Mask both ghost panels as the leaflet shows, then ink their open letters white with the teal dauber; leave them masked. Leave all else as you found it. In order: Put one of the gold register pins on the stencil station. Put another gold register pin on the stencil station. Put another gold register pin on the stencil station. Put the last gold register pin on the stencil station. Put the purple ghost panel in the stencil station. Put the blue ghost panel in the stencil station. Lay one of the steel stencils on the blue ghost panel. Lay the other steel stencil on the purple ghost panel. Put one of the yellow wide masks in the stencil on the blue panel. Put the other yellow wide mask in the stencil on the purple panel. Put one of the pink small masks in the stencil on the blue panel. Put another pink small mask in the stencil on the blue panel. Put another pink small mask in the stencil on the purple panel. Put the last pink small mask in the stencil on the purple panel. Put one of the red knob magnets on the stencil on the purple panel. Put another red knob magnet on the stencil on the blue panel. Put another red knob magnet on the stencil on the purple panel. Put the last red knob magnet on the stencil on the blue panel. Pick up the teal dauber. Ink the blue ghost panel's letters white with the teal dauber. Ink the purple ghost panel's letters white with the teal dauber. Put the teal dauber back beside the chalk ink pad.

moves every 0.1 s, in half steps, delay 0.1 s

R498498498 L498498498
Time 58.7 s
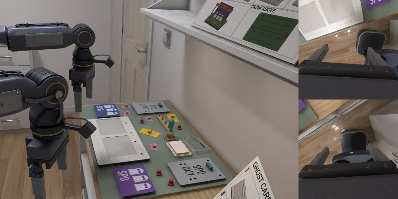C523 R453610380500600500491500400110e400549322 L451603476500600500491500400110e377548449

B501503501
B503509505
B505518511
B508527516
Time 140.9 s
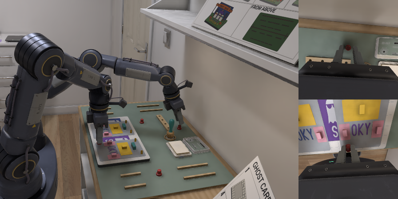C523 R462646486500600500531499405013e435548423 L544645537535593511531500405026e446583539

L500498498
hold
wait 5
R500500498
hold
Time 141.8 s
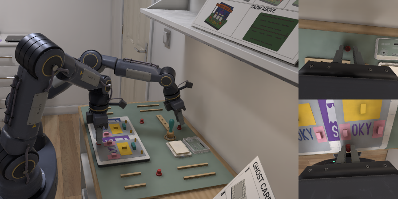C523 R462646486500600500531500405013e435548423 L545645537535593511531500405026e446583539

hold
hold
R498502502e510502500 L496510500
R498506502 L496520500
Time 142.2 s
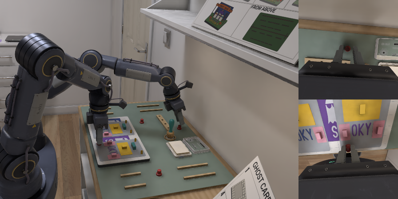C523 R462646486500600500531500405013e436548423 L545646536535593511531500405026e446583539

R498508500 L498522502
R498506500 L498516502
R498504500 L498510500
L498506500
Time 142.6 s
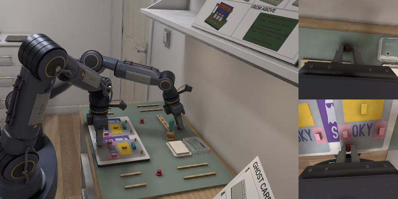C523 R462648486500600500531500405013e437549424 L545650537535593511531500405026e447584540

hold
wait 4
L496498498
hold
hold
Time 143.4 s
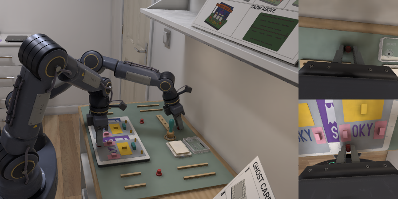C523 R462648486500600500531500405013e437549424 L544651537535593511531500405026e446584540

hold
R498500500500500500512 L498498500502500500483
hold
hold
hold
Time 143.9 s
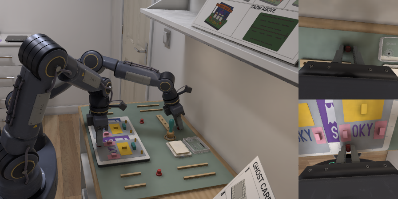C523 R462648486500600500531500405013e437549424 L544651537535593512531501405022e446584539

hold
hold
hold
L498498500500500498496
hold
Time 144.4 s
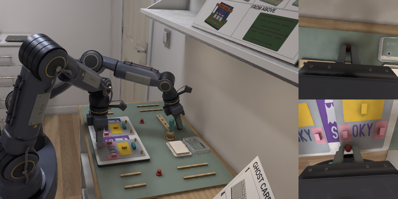C523 R462648486500600500531500405025e437549424 L544651537536593512531500405012e446583539

hold
hold
R498484500 L498474500
R500468498 L490452498
R518464486 L454446494
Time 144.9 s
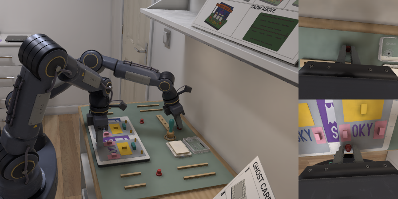C523 R462647486500600500531500405025e436549423 L544649537536592512531500405012e446583539

R540468474 L416458487
R558482462 L392476485
R574494455 L376492485
R580502451 L370500483e408434523
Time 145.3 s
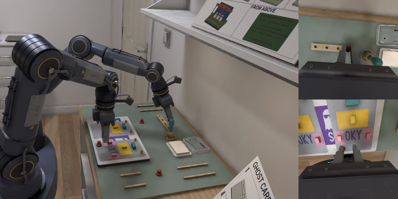C523 R470641481500600500531500405025e435548419 L529640535537592512531500405012e433567542

R580502451 L370500483e410446519
R578502451 L372500483
R578502451 L374500483
R580502451 L370500483
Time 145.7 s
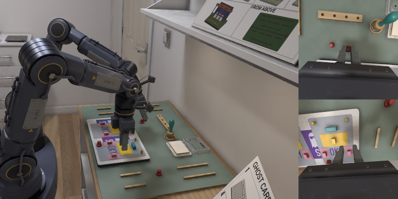C523 R491641468500600500531500405025e441551418 L497640530537592512531500405012e406552546

R576502453 L374500483
R578502451 L370500483
R574502455 L374500483
R564508461 L382502483
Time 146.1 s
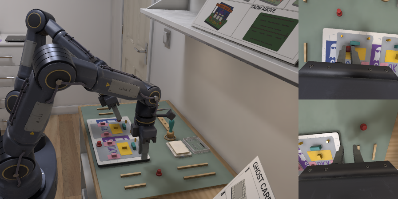C523 R506642459500600500531500405025e446554418 L473640527537592512531500405012e389547548

R552514466 L394508485
R532518480 L430518491
R514518492 L464522496
R506510496 L484516496
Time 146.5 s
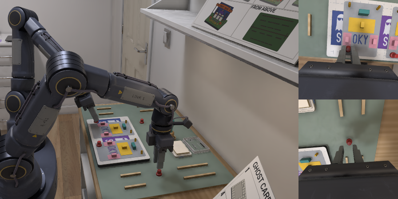C523 R518645452500600500531500405025e453558419 L452643524537592512531500405012e373547551

R500502498
hold
hold
hold
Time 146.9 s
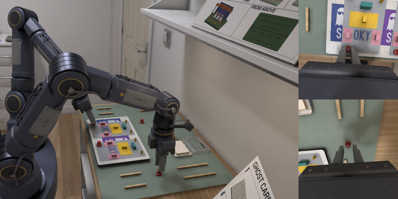C523 R519646452500600500531500405025e454558419 L450645524536592512531500405012e373547551

hold
hold
L500500502
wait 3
R498510502 L498502498
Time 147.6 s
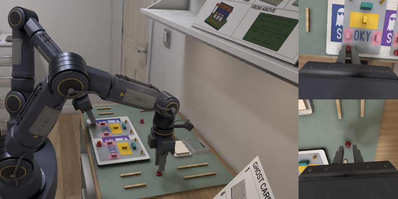C523 R518646452500600500531500405025e454558419 L450645524536592512531500405012e373547551

R498520502 L498506498
R500522500 L498508498
R500516500 L498506498
R498510500
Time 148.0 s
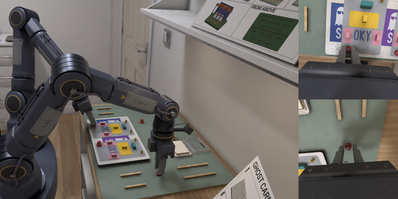C523 R519650452500600500531500405025e455559419 L450646524536592512531500405012e374547551

R498506500 L498502500
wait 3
R498498500500500500484 L498498500500500500513
hold
hold
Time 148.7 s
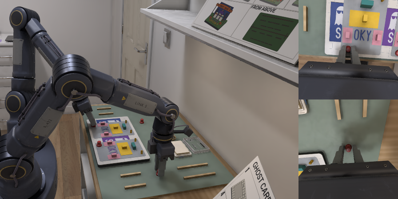C523 R519652452500600500531500405025e456559419 L450647524536592512531500405012e375547551

hold
hold
hold
hold
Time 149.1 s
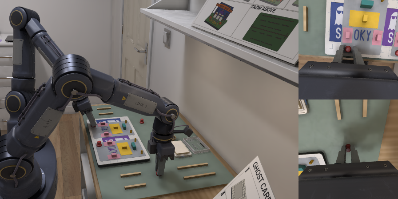C523 R519652452500600500531500405013e456559419 L450647524536592512531500405025e375547551

hold
R498476500 L498480500
R490452500 L504462502500500502500
R458448512 L532466514498500508500
R422458523 L566478529494500514500
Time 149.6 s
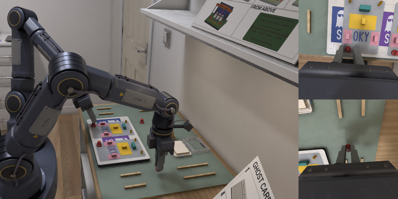C523 R517645452500600500531500405013e453558419 L451642524535593512531501405025e372547552

R396476531 L588492539494500518500
R384492533 L592502541494500518500
R378498535 L596506541494500518500
R378500535 L596504541494500518500
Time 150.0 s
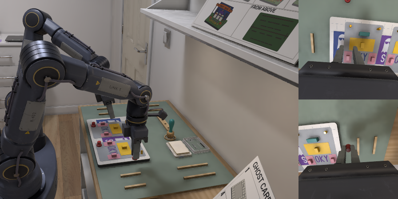C523 R494641459501600500531499405013e439551415 L471641533521597507531500405025e389548550

R386502533 L596504543494500518500
R400508527 L594506541494500518500
R428518519 L586508537496500516500
R462524510502500502500 L572512531496500512500
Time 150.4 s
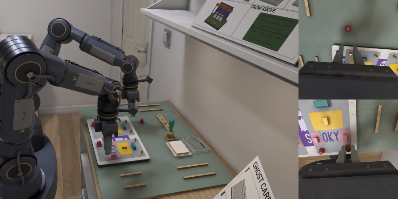C523 R471642466501600499531499405013e428548411 L492642542506600502531500405025e412556550

R484516504 L550518520498500508500
R494504502 L524520510498500506500
L506512504
L500502500
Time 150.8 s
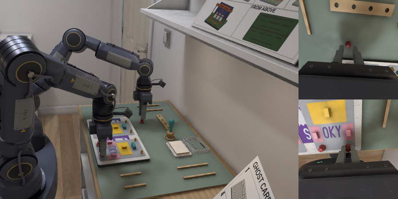C523 R468645467500600500531500405013e428548411 L501646546499600500530500405025e426565550

hold
hold
R500504500 L498510500
R500510500 L498520500
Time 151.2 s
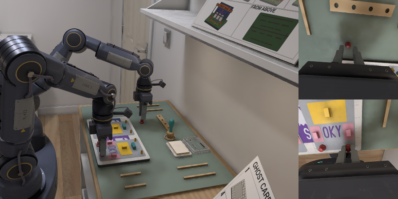C523 R468645467500600500531500405013e428548411 L501647546500600500530500405025e426565550

R500510500 L498520500
R500506500 L498514500
L498510500502500498500
R498502498 L498506500
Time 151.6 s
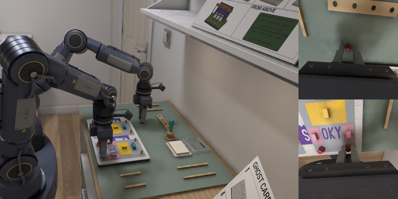C523 R468647467500600500531500405013e429548412 L501651546500600500531500405025e427566550

L498502500
R498500500
hold
hold
R498498500500500500513 L498498498500500500484
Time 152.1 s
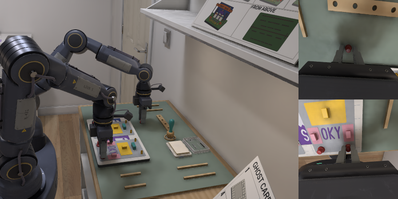C523 R468648467500600500531500405013e429548412 L501652546501600501531500405025e427566550

hold
hold
hold
hold
hold
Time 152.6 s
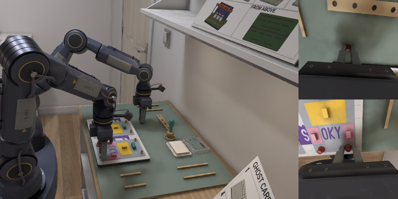C523 R468648467500600500531500405026e429548412 L501652546500600501531500405013e427566550

L498498500500500500496
hold
L498500500500500500504
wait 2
R498476500500500500517 L498478500
R504454506 L494456496
R534448528500500496500 L472448476
R568454551502500494500 L446456454
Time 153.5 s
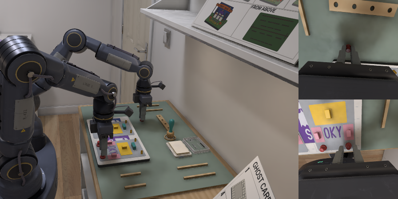C523 R469643467500600500531500405031e428548411 L501647545500600500530500405013e426564550

R587464567 L429474435
R595474573502500494500 L417490425
R597480575502500492500 L411498421
R599478575502500492500 L407498417
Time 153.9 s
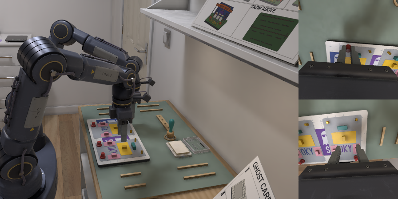C523 R489634483504600502531500405043e443551425 L484641530501600501531501405013e411554546

R597478573502500494500 L409498417498498502500
R597478573502500492500 L413500421
R599478577502500492500 L417504427
R595478573502500492500 L431508437
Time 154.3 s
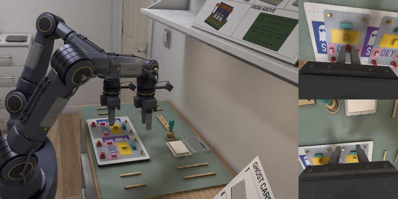C523 R511629499508600503531500405043e457560442 L465641513500600500531500405013e400549543

R589482569502500492500 L452516458
R580486559502500494500 L474520478
R556502542 L488514490
R528518522500500496500 L496504496
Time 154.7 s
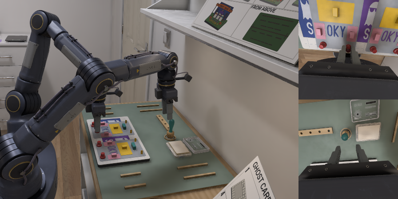C523 R529626512512599504531500405043e465572456 L456645505500600500531500405013e399548542

R510514508
hold
hold
hold
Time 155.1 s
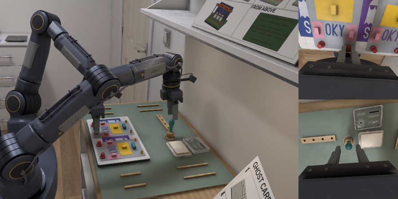C523 R533629515513599504531499405043e467577460 L456645504500600500531500405013e399548542

hold
hold
R498498498
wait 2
R498518498502500500500 L498504500
R498538498 L496510500
R498542498 L498510500
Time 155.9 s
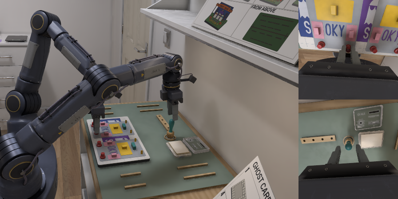C523 R533632515513599504531500405043e468576459 L456646505500600500531500405013e399548542

R498534500 L498506500
R498528498 L498504498
R498522498 L498502498
R498514498
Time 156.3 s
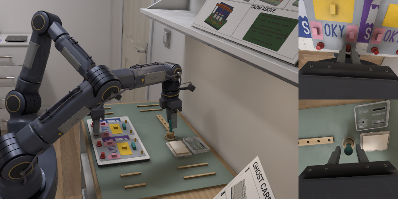C523 R533639515513599504531500405043e468577458 L456648505500600500531500405013e400548542

R498508500
Re508506496
hold
hold
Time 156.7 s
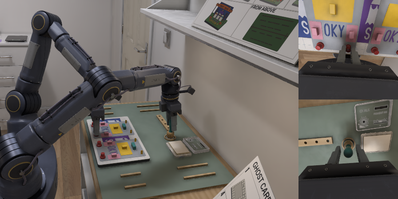C523 R533641515513599504531500405043e469577457 L456648505500600500531500405013e400548542

L498500500
R498498500500500500460 L498500500500500500512
R498498498500500500460
R498498498500500500460
R500498498500500500463
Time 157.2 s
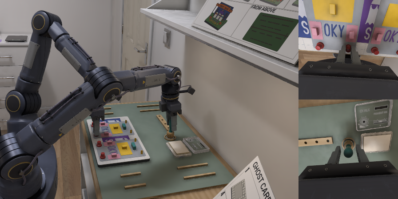C523 R533641515513599504531500405037e469577457 L456648505500600500531500405021e400548542

hold
hold
R498498500
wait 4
R498488500 L498476500500500500540
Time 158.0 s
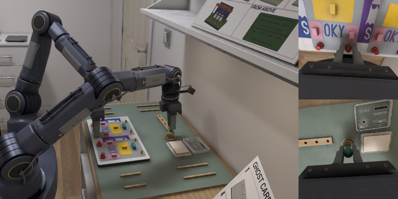C523 R533641515513599504531500405022e469577457 L456648505500600500531500405025e400548542

R498476496 L496452506500500500540
R500468482 L490446542500500498540
R504468466 L483452582500500500540
R510478448 L479462608500500500540
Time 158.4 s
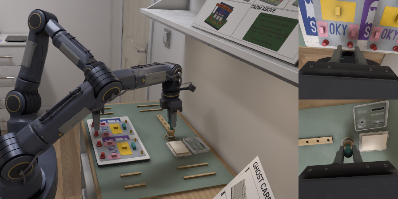C523 R533637514513599504531500405022e469576456 L455640508500600500531500405043e394547544

R515490436 L477472616500500500540
R513496440 L475476618502500500538
R510496450 L475476620
R508496464 L475476620
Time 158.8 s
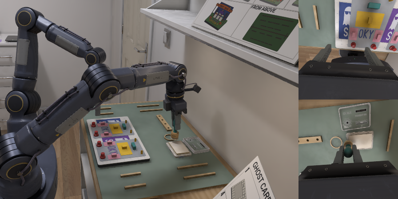C523 R536634502513599504531500405022e468572448 L450633533500600500531499405101e379547552

R504498478 L475478618
R500498490 L477480608
L481480598
L485484574
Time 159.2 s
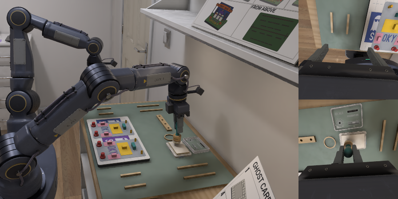C523 R537634496513599504531500405022e468571445 L445628561500600500531499405110e369548553

L490490544
L494494520
L498498506
hold
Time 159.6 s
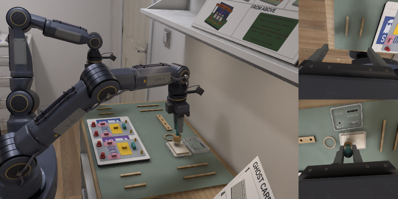C523 R537634496513599504531500405022e468571445 L443626570500600500531500405110e368548553

hold
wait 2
L498498496
hold
L498498496
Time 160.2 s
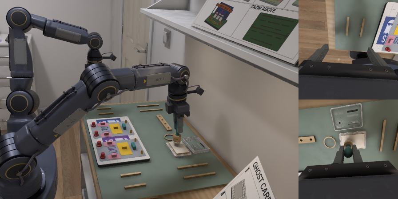C523 R537634496513599504531500405022e468571445 L443626570500600500531500405110e368548553

hold
hold
hold
R500508496
R500516496
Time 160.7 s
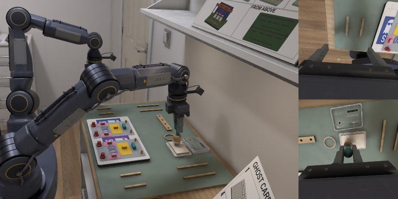C523 R537634496513599504531500405022e468571445 L443626570500600500531500405110e368548553

R498518498
R498512500
R498506498
hold
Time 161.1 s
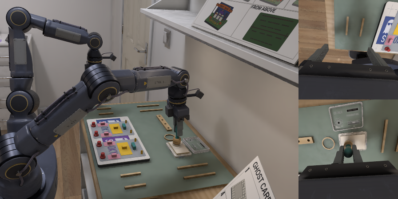C523 R537637496513599504531500405022e469572445 L443626570500600500531500405110e368548553

hold
hold
hold
hold
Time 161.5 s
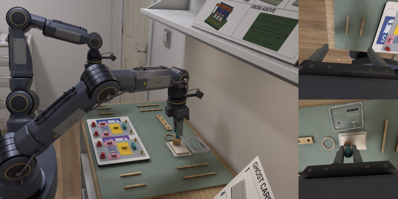C523 R537637496513599505531500405022e469572444 L443626570500600500531500405110e368548553

hold
R498500498
R494482500
R484464504
R448462516
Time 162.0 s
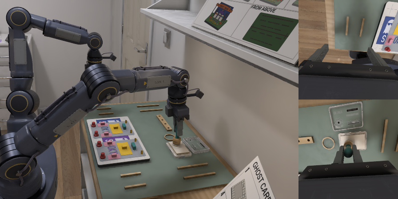C523 R537636496513599504531500405022e469571445 L443626570500600500531500405110e368548553

R410474527
R390486535
R388494535
R384496537
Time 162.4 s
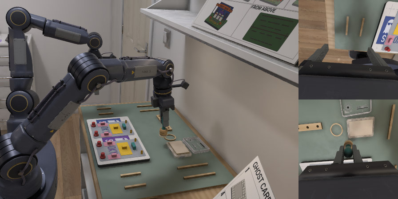C523 R521630502514599504531500405022e459562442 L443626570500600500531500405110e368548553

R384496537
R384498537
R384498537
R386496535
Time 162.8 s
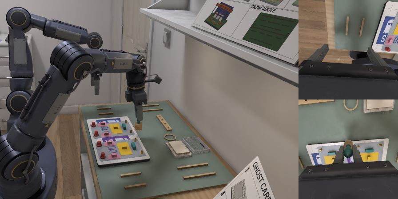C523 R495630510514599504531500405022e449555442 L443626570500600500531500405110e369548553

R388496537
R398500533
R412508527e482494512
R442520518e494500512
